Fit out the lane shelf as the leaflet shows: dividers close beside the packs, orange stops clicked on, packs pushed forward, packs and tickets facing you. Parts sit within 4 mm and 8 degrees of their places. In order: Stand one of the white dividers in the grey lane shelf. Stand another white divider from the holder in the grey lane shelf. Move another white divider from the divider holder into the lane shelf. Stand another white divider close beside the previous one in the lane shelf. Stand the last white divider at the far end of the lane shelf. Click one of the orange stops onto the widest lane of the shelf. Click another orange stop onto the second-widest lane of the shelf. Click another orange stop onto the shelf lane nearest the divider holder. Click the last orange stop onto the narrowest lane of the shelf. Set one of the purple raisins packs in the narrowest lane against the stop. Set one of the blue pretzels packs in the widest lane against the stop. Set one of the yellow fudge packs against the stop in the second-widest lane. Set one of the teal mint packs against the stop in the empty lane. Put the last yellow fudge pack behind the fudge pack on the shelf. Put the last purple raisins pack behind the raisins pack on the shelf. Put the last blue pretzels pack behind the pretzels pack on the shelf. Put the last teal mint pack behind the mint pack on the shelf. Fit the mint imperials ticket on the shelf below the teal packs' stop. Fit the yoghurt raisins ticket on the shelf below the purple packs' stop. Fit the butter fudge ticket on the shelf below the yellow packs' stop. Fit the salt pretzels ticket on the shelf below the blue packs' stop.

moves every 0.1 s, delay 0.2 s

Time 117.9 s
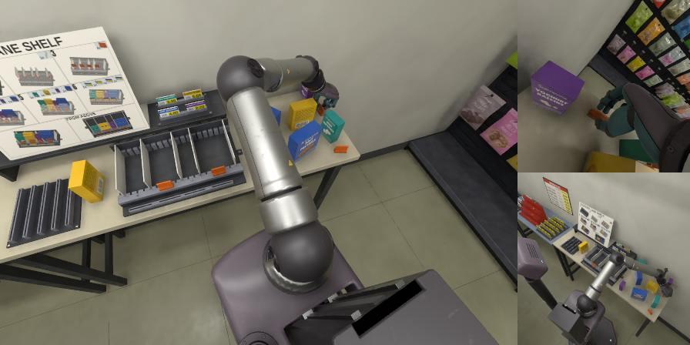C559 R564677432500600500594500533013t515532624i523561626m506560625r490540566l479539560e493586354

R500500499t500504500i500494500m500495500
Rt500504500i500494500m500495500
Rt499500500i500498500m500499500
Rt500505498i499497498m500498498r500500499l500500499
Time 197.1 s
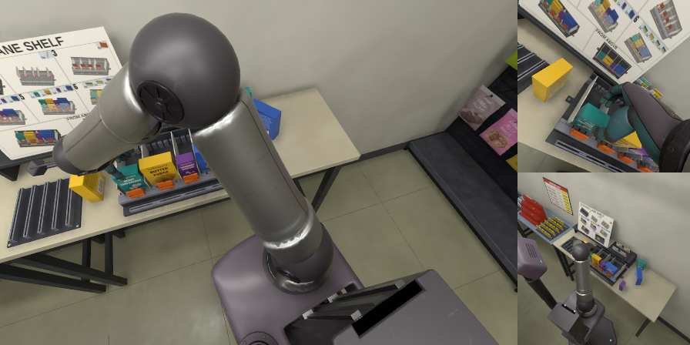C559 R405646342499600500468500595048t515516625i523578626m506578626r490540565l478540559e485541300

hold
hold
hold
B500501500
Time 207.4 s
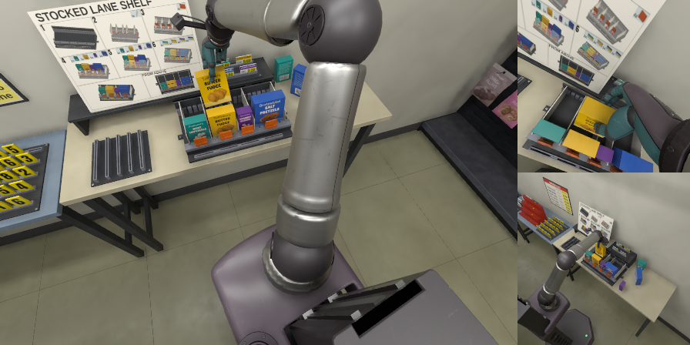C559 R464628415487597480471516594032t515523624i523570625m506570626r490543556l478542551e527546328

R499515498
R498508497
R498505497
R500508498500501501500
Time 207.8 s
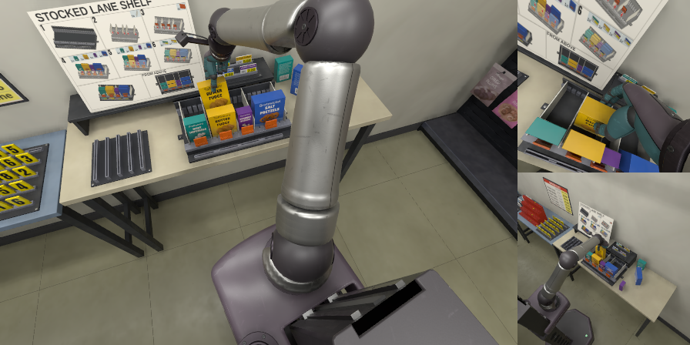C559 R463637414487597480471516594032t515523624i523570625m506570626r490543556l478542551e526548331

R504515499499501502500
R506522499499500503500
R507528498499500504500
R506530498499500504500
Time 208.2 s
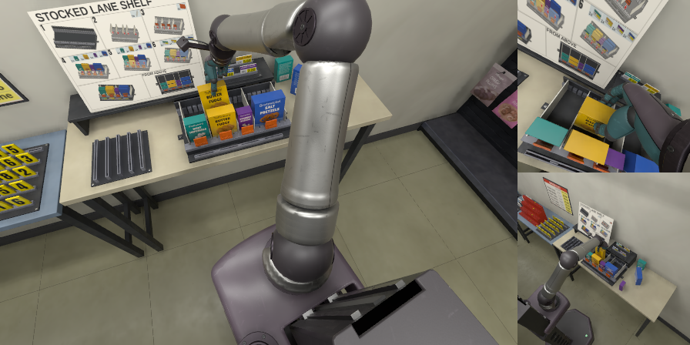C559 R463641414486597479471516594032t515523624i523570625m506570626r490543556l478542551e526548332

R505526497499500503500
R503519498
R502510498
hold
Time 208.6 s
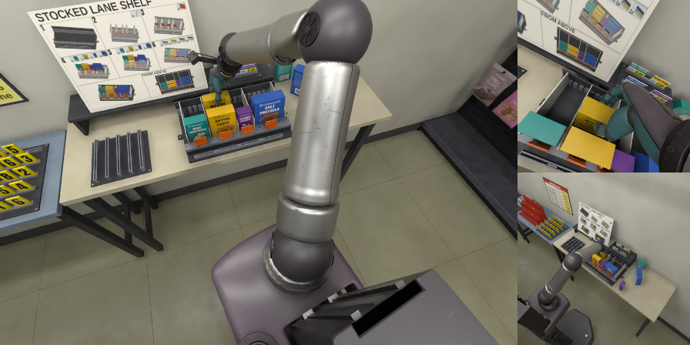C559 R465650413482596478470516594032t515523624i523570625m506570626r490543556l478542551e528552336

hold
R500501499t501522494i499489497m500489496
Rt500508499i500496499m500496499
Rt500499500i500501500m500501500
Rt500497500i500504500m500503500
Rt500497500i500504500m500504500
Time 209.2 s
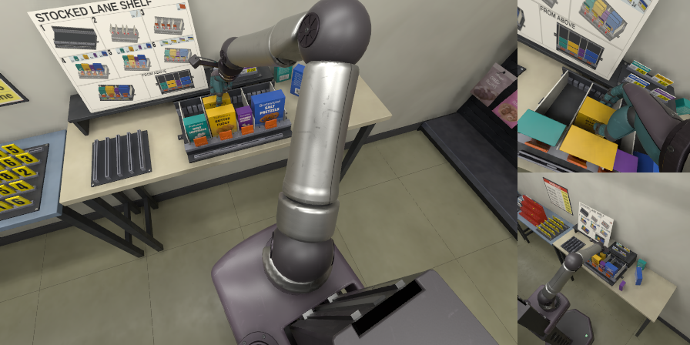C559 R465652413482596478470516594034t514521625i523570625m506570625r490543556l478542551e528553337

hold
R501499499t500497500i500503500m500503500r500499501l500499501
R501496499t500499500i500502500r500499502
R501494500t501500500r500498506l501498505
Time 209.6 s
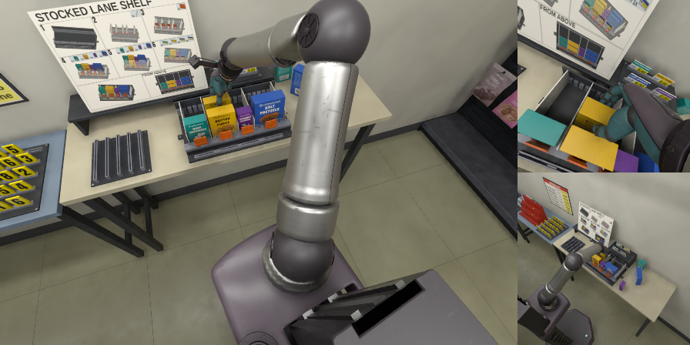C559 R465653413482596478470516594041t514518625i523574625m506574626r490543556l478542551e528553337

R501491499r500499504l501499504
R501490498r500499507l501498504
R501490497l500500504
R501492496r500499504l500500504
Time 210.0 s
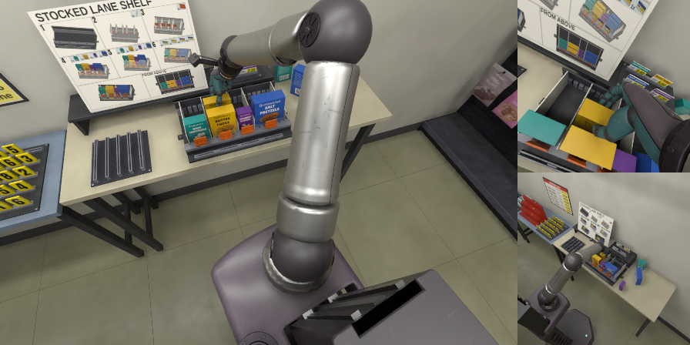C559 R465651413482596478470516594043t515517625i523576625m506575626r490541561l479540555e529552336

R501493496
R501494496
R501493497t500501500
R501493498
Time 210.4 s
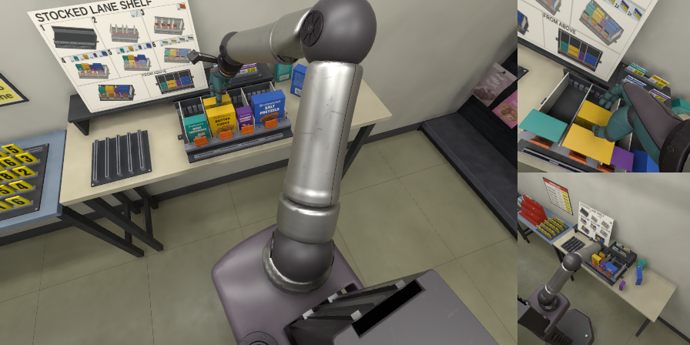C559 R465648412482596478470516594043t515518625i523576625m506576626r490540566l478539559e529551335

R501494499
hold
hold
R500499499
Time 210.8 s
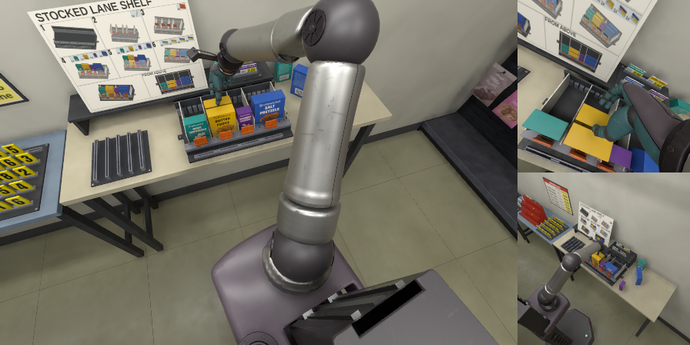C559 R466646412482596478470516594042t515518625i523576625m506576626r490540566l478539559e529550334

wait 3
R503490499500499500500t500498500i500501500m500501500
R508482499500496500500
R521479500502488499500e528502497
R536484501503479498500
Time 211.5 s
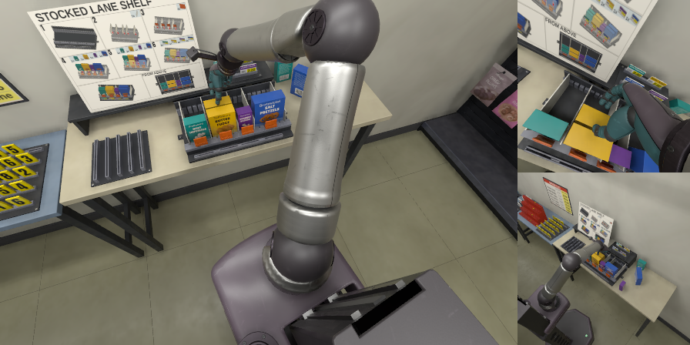C559 R466646412482596478470516594043t515518625i523576625m506576626r490540566l478539559e529550333

R549491502504472498500
R556494502505468498500
R559497502505466499500
R559498501506465499500
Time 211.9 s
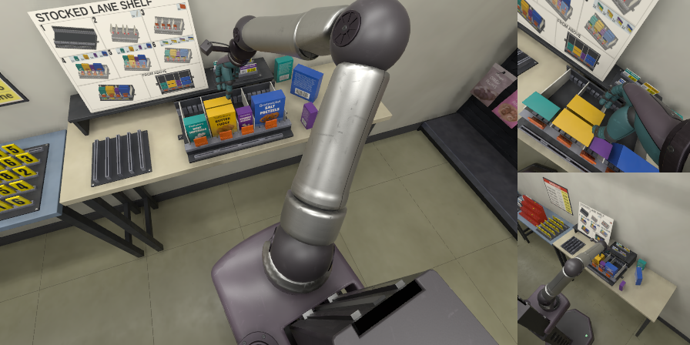C559 R476640412489597478452514586045t515517625i523576625m506576626r490540566l478539559e542552332

R559498501506465500500
R559498501506465500500
R559498501506466500500
R559499501505466501500
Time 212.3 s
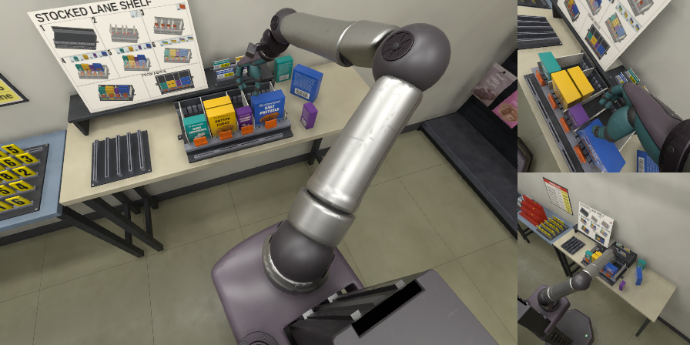C559 R496639413499598482421510561045t515517625i523576625m506576626r490540566l478539559e560561333

R559499501505466501500e525535507
R560499501505465502500
R560499501505465503500
R560501500505465503500
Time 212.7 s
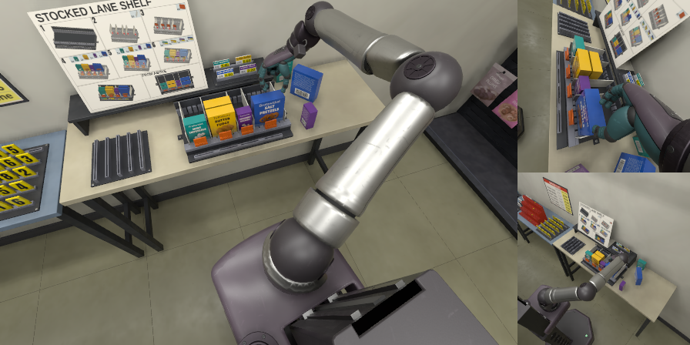C559 R517639414503599490403506525045t515517625i523576625m506576626r490540566l478539559e571572334

R557511500504467503500
R553522500503469503500
R540535500502476502500
R526542500501484501500
